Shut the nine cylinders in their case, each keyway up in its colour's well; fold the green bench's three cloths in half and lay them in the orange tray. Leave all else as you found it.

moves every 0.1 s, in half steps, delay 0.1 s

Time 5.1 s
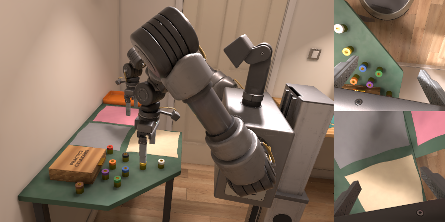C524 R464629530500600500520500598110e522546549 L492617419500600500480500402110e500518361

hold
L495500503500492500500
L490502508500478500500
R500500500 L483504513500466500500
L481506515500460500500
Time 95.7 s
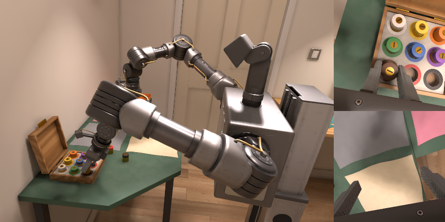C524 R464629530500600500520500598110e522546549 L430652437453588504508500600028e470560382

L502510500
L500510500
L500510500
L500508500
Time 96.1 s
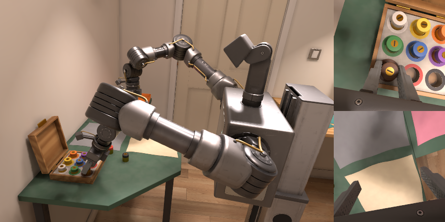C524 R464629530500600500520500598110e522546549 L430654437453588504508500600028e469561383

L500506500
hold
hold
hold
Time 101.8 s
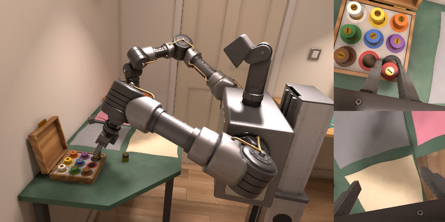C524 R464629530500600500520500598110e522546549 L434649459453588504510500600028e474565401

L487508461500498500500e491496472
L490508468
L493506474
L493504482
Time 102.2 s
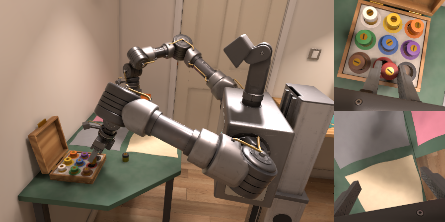C524 R464629530500600500520500598110e522546549 L432651451453588504508500600028e471564395

L496504489
hold
hold
hold
hold
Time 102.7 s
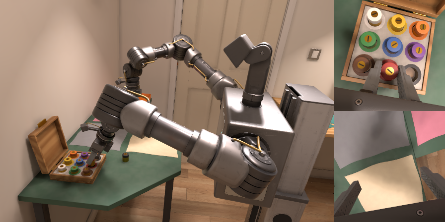C524 R464629530500600500520500598110e522546549 L431652449453588504508500600028e471565392

hold
L502502502
L502504502
L502506500
L500508498
L500510498
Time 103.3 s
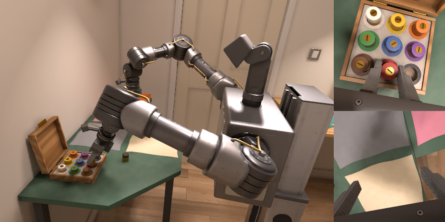C524 R464629531500600500520500598110e522546549 L431652450453588504508500600028e471565393

L500512500
L500510500
L500508500
L500504500
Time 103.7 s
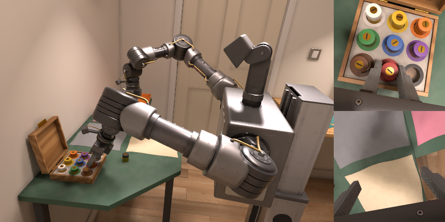C524 R464629530500600500520500598110e522546549 L431655450453588504508500600028e470567393

hold
L502500500
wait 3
L500500500500500500510
L500500500500500500506
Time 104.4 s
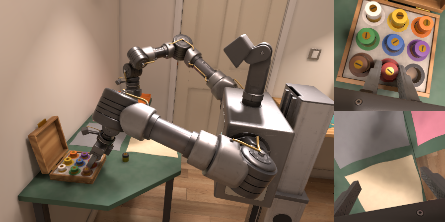C524 R464629530500600500520500598110e522546549 L431656450453588504508500600028e470567393

hold
hold
hold
hold
L504484501
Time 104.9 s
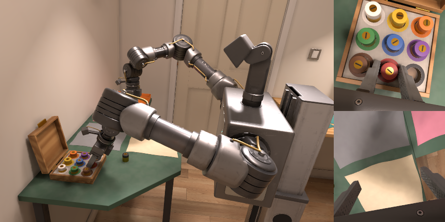C524 R464629530500600500520500598110e522546549 L431656450453588504508500600034e470568393

L509468504
L522452510500502500500
L539450520500504500507
L560452536500508500500
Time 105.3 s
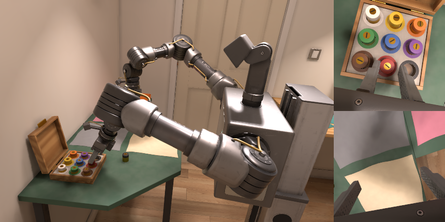C524 R464629530500600500520500598110e522546549 L434649451453588504509500600034e471564393

L579464547500510500512e527462538
L589484556500510500500e538458556
L591504556500510500500e539472564
L586528553500510500500
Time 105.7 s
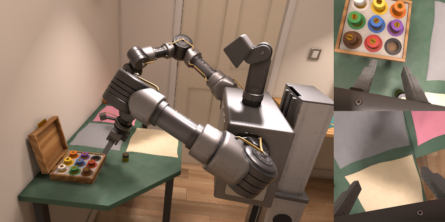C524 R464629530500600500520500598110e521546549 L449644460453588507515500599046e476556400

L573546544500508500500
L551560532
L531560520500502498500
L517550509
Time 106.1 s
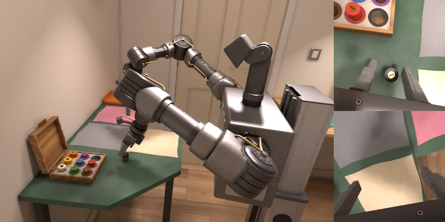C524 R464629530500600500520500598110e522546549 L462653468453588509519500598046e480559411

L507536503
L502520500
hold
hold
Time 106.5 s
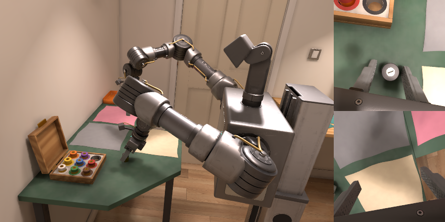C524 R464629530500600500520500598110e522546549 L463659469454588510520500598046e480565414

L500498498500500500460
L500498498500500500460
L500500500500500500460
L500500500500500500468
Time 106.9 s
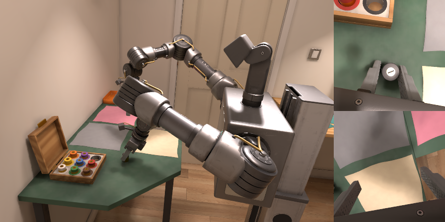C524 R464629530500600500520500598110e522546549 L463659469454588509520500598028e480565414

hold
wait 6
L500494500
L500488500
L498478500
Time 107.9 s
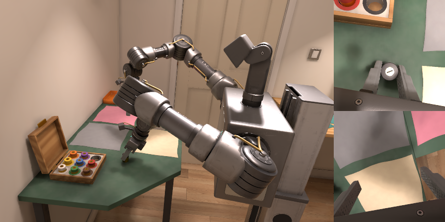C524 R464629530500600500520500598110e522546549 L463658469454588509520500598028e480565414

L494470499
L485464495500498502500
L475464493500494502500
L461470491500492500500
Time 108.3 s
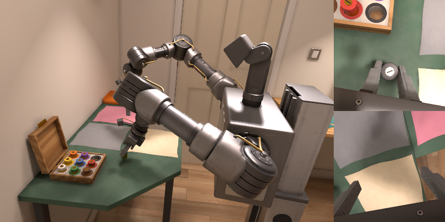C524 R464629530500600500520500598110e522546549 L460652468453588509518500598028e480560412

L451476489500492500500
L441484487500492500500e493492482
L437490486500492500500
L436496486500492500500
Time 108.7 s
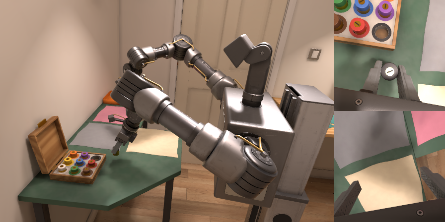C524 R464629530500600500520500598110e522546549 L451649466454588506514500599028e479559409

L440502485
L444506485502494502500
L450506486
L457506490500496500500
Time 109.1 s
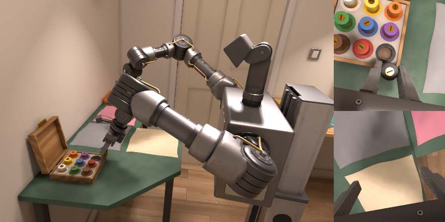C524 R464629530500600500520500598110e522546549 L440649464453588504509500600028e477561407

L465506493
L472508495
L478508496
L489504496
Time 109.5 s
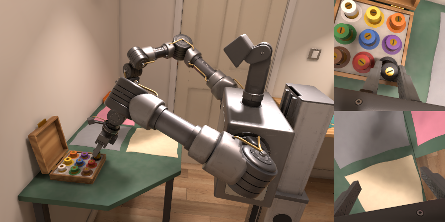C524 R464629531500600500520500598110e522546549 L432651462453588504508500600028e475564406

hold
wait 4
L502498500
hold
hold
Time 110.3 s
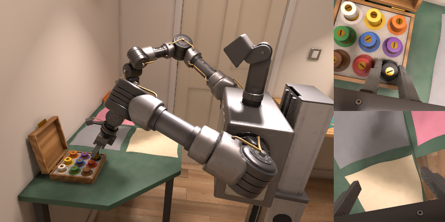C524 R464629530500600500520500598110e522546549 L432652462453588504508500600028e475564405

hold
L500500500
L500502502
L500504502
L500506500
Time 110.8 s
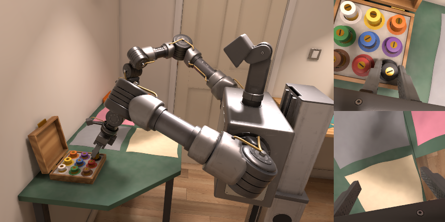C524 R464629530500600500520500598110e522546549 L432652462453588504508500600028e475565406

L500508500
L500510500
L502510500
L502510498
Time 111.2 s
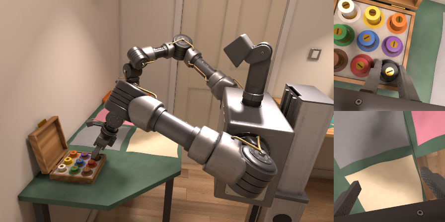C524 R464629530500600500520500598110e522546549 L432654462453588504508500600028e475566406

L502510498
L500508500
L500504500
hold
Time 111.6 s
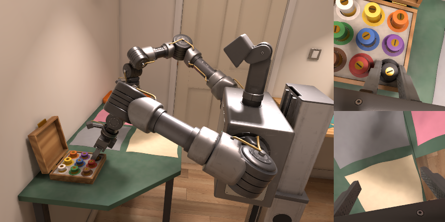C524 R464629530500600500520500598110e522546549 L432656462453588504508500600028e475567406

hold
L500498500500500500510
L500498500500500500506
hold
hold
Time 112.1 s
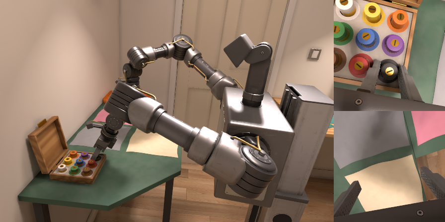C524 R464629530500600500520500598110e522546549 L432656462453588503508501600037e475567406

hold
hold
L502488500
L502476498
L501458496
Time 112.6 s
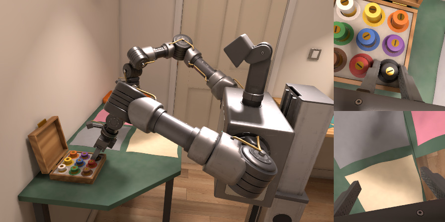C524 R464629530500600500520500598110e521546549 L432655462453588504508500600034e475567406

L500450492500500502505
L494436487501500506500e511452484
L492428480502500513513
L489424473503500517500
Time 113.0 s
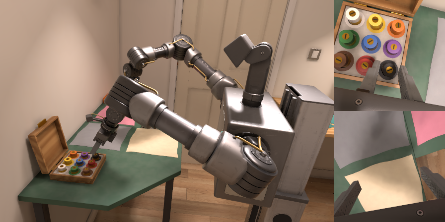C524 R464629531500600500520500598110e522546549 L432644461451587504509500600042e477557402

L488428467501500516505
L484438464501498514500
L486450469500500512500
L490470480500500508500
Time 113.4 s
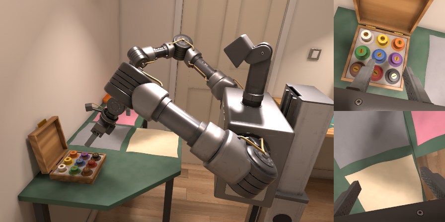C524 R464629530500600500520500598110e522546549 L429632455443582505508500600052e478551397

hold
hold
hold
hold
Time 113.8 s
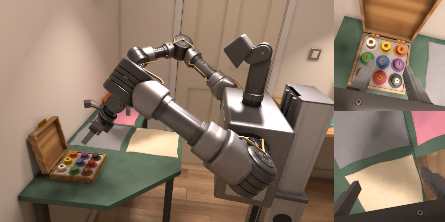C524 R464629530500600500520500598110e522546549 L428628453440580505508500600052e478548394

hold
L488480500500500502503
L472460499501500504506
L454440497501500506500
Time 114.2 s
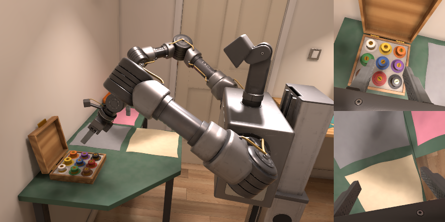C524 R464629530500600500520500598110e522546549 L427626453439579505508500600057e478548395

L442434495500500508504
L427434496500500508500
L417438498500500510505
L410448501500500510500e505504519
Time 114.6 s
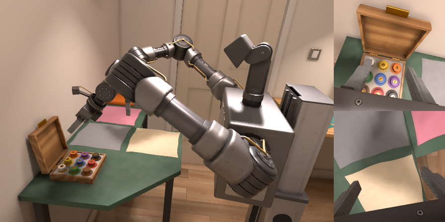C524 R464629530500600500520500598110e522546549 L415614452436576505508500600067e480545394

L408458501502500513500e503508525
L414472500502500511500e497520526
L424486502500500508500
L443502501
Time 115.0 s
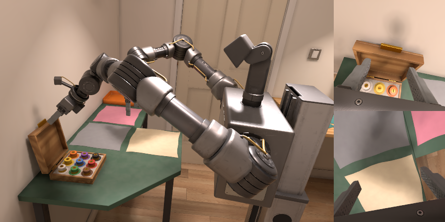C524 R464629531500600500520500598110e522546549 L398606452431572506508500600067e480547398

L459512502
L480510500
hold
L500498500
